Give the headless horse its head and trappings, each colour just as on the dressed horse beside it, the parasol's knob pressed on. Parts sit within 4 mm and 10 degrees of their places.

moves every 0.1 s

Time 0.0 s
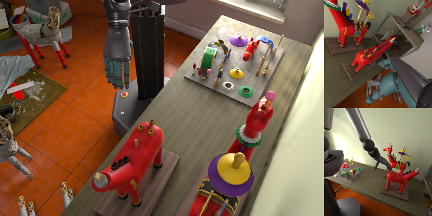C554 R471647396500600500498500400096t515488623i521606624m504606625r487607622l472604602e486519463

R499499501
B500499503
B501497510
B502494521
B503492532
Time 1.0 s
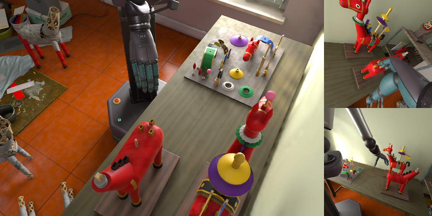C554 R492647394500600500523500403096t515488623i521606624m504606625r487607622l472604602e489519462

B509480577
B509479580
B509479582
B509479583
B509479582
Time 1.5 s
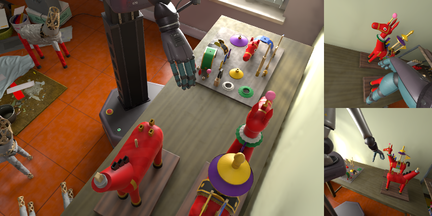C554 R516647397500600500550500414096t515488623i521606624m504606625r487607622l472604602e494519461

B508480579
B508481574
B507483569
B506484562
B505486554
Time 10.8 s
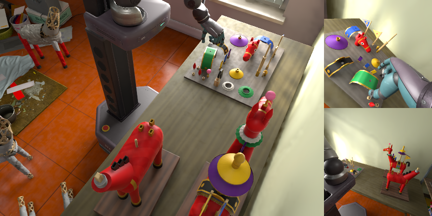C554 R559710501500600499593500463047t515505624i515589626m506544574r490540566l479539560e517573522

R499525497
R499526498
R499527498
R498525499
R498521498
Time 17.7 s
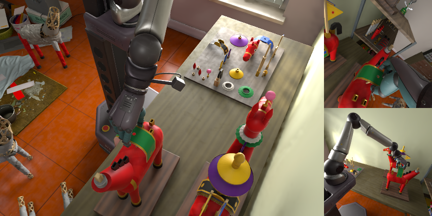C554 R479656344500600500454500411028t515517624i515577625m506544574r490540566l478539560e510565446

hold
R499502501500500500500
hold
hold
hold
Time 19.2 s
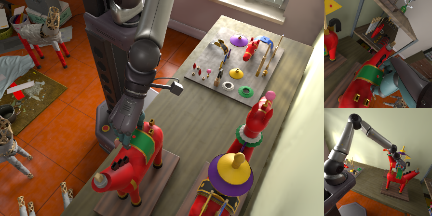C554 R479661345502600500453500412028t515517624i515577625m506544574r490540566l478539560e510566445

R501511505499500497500
hold
hold
hold
hold
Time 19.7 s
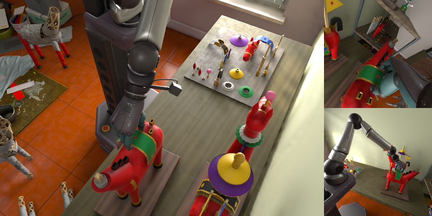C554 R480664346504600499453501412028t515517624i515577625m506544574r490540566l478539560e509566445

R499501500
R499503500500500498500
R499506500499500497500
R499507500
R498507501
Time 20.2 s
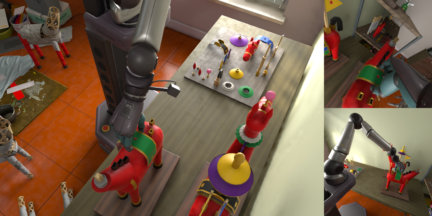C554 R479665346507600498453501412028t515517624i515577625m506544574r490540566l478539560e507565443

R499507501
R499507501
R499505501
hold
hold
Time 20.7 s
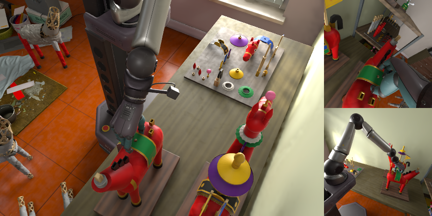C554 R479668346507600498453501412028t515517624i515577625m506544574r490540566l478539560e507566442

hold
R498505501
R496510502
R496510502
R497506502
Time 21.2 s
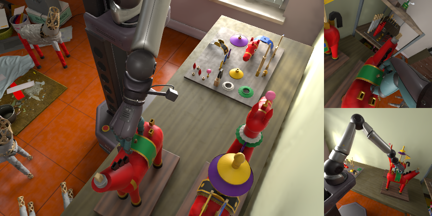C554 R479670346507600498453501412028t515517624i515577625m506544574r490540566l478539560e506566441

hold
hold
hold
Rt500493500i500506500
Rt500492500i500507500
hold
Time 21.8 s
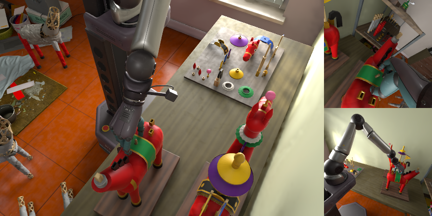C554 R479671346507600498453501412033t515514624i515580625m506544574r490540566l478539560e506566441

hold
hold
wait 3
R499487501t500499500i500502500
R500474502
R506461508500498500500t500499500
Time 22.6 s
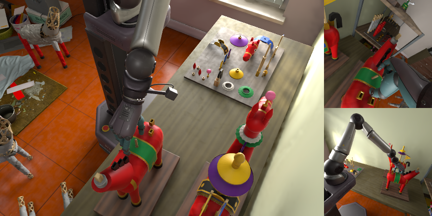C554 R478668346507600498453501412041t515509624i515585625m506544574r490540566l478539560e506565442

R514456517500496500500
R525462531500490500500
R535473543500484501500
R542485552501479501500
R546494555501476501500
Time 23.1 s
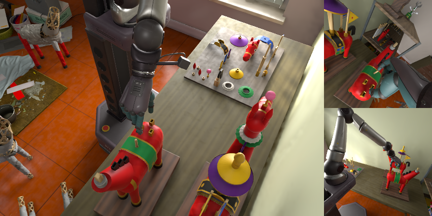C554 R487655356507600498464501407042t515508624i515585625m506544574r490540566l478539560e503556460

R547500556501474500500
R547503556500474500500
R547506557500474500500
R547507557500474500500
R547509557501474500500
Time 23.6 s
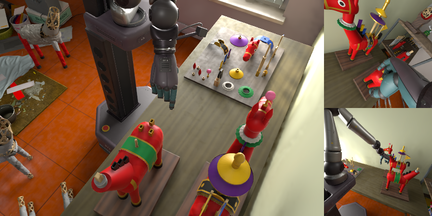C554 R506655378506600501498501400042t515508624i515585625m506544574r490540566l478539560e491549475

R546510556501474500500
R546511556500474500500
R546512556500474500500
R546513556500474500500
R546513556500474500500
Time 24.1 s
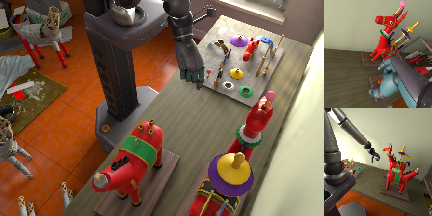C554 R526660402504600503536501407042t515508624i515585625m506544574r490540566l478539560e483547481

R546514556500474500500
R546514556500474500500
R546515556500474500500
R546515556500474500500
R546516556500474500500
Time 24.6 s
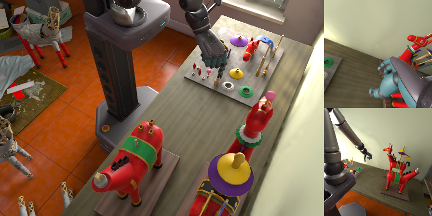C554 R543666422502600503564501423042t515508624i515585625m506544574r490540566l478539560e483547480

R546516556500474500500
R545517556500474500500
R545517556501474500500
R545517556501474500500
R546517555501474499500
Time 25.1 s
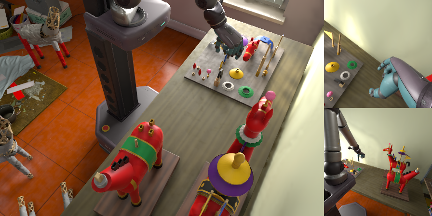C554 R563673446500600503589502454042t515508624i515585625m506544574r490540566l478539560e492549475

R546518555500474499500
R545519555500474499500
R545520555500474499500
R545520555500474499500
R545521554500474499500
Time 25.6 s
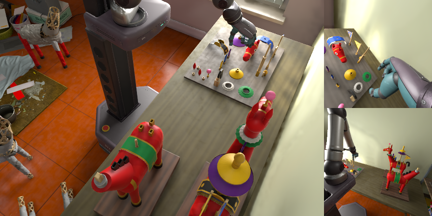C554 R582681467499600502599501488042t515508624i515585625m506544574r490540566l478539560e506556470

R544521554500474499500
R544522554500474499500
R544522553500474499500
R544523553500474499500
R544524553500474499500
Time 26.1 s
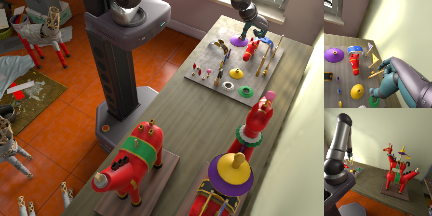C554 R600690489499600501597501524042t515508624i515585625m506544574r490540566l478539560e523568464

R543525552500475499500
R543526552500475499500
R542527551500475499500e541560492
R542528551500474499500e540566495
R541531550500474499500
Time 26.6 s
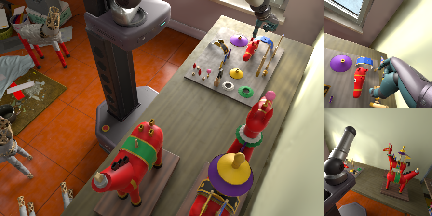C554 R618701510499600500583501556042t515508624i515585625m506544574r490540566l478539560e539590460

R541533549500474499500
R538538546500476499500
R535542542500479499500
R526542532500485499500
R517539521500491499500
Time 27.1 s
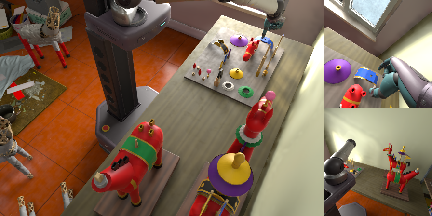C554 R633716528499600499561501579042t515508624i515585625m506544574r490540566l478539560e552621466

R508526510
R503514505
hold
hold
hold
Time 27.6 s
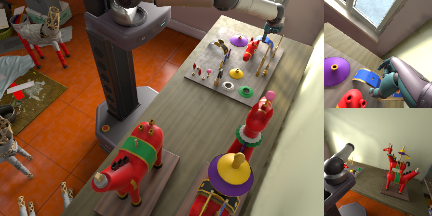C554 R635723531499600499558501581042t515508624i515585625m506544574r490540566l478539560e553629470

hold
hold
hold
R498498499
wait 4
R499508500
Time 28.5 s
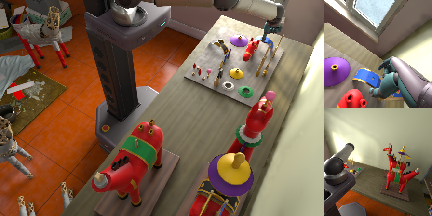C554 R635723530499600499558501581042t515508624i515585625m506544574r490540566l478539560e553629470

R498518500501499500500
R498524500
R498523500
R498516500
hold
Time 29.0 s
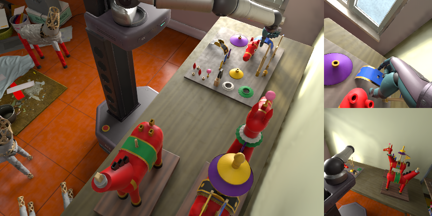C554 R635731531499600500558500582042t515508624i515585625m506544574r490540566l478539560e553636470

hold
hold
hold
Rt500506500i500493500
Rt500512500i500487500
Rt500512500
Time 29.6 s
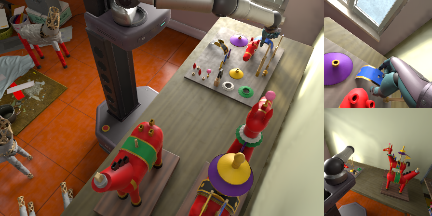C554 R635731531499600500558500582029t515516624i515576625m506544574r490540566l478539560e553637471

Rt500502500i500498500m500500499r500500499l501500499
Rt500501500i500498500m500500501r500501500l501500500
Rt500498500i500499500m500500501
Rt500501500i500497500m500500499r500500499l500500499
Rt500503500i500499500m500500499r500499500l500499500
Ri500498500r500500499l500500499
Ri499500500m500500501r500500501l500500501
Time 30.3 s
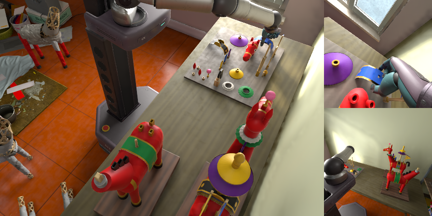C554 R635731531499600500558500582023t515520624i516572625m506544573r490540565l479539559e553637471

Rt500502500i500497500m500500499r500501500l500500499
Rt500501500i499500500m500500501r500500501l500500501
hold
Ri500501500
hold
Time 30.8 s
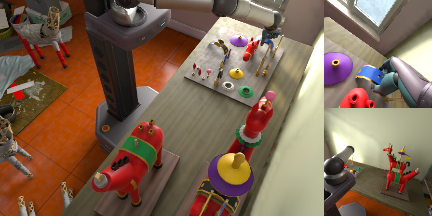C554 R635731531499600500558500582022t515521625i515573625m506543574r490540566l478539560e553637471

hold
hold
Re498509494
Re497514490
Re497520488
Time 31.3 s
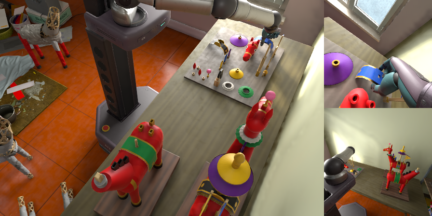C554 R635732531499600500557500582022t515521625i515573625m506543574r490540566l478539560e553638469

Re496521488
Re496521490
Re496522491
R499492499
R498480499500501499500e498499488
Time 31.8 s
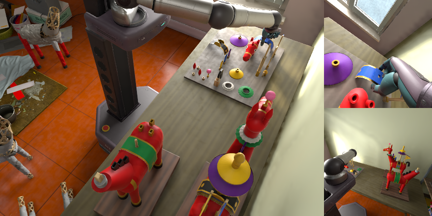C554 R635731531499600500558500582022t515521625i515573625m506543574r490540566l478539560e551645464

R495464497500505499500e499476482
R489449494500510499500e498451475
R482442489500517500500
R474443484500522500500
R467448479500526501500
